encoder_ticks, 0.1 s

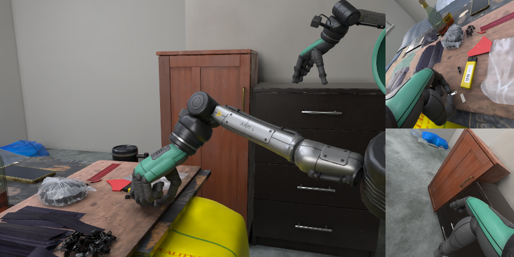R joints 130 23 -88 107 -106 90 -97, 533 28 219, 0 0 -100, 100 0 0, 96, tips 15 -12 123, 21 106 124, 4 106 125, -13 107 122, -28 104 102. L joints -20 48 51 111 29 -83 60, 359 652 -4, 1 0 -100, -25 -97 0, 0, tips 17 -35 106, 19 -54 108, 6 -43 70, -10 -40 62, -21 -39 56. Torso joints 91. Camera -190 865 278, 86 -47 -20, -49 -87 -1
3529,2313,1052,3265,838,3077,948,96,15,-12,123,21,106,124,4,106,125,-13,107,122,-28,104,102,1823,2593,2629,3305,2380,1100,2735,0,17,-35,106,19,-54,108,6,-43,70,-10,-40,62,-21,-39,56,91

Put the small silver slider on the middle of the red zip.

3529,2312,1052,3265,838,3077,948,96,15,-12,123,21,106,124,4,106,125,-13,107,122,-28,104,102,1823,2593,2628,3304,2380,1100,2735,0,18,-37,105,19,-51,107,6,-43,69,-10,-41,61,-21,-40,55,91
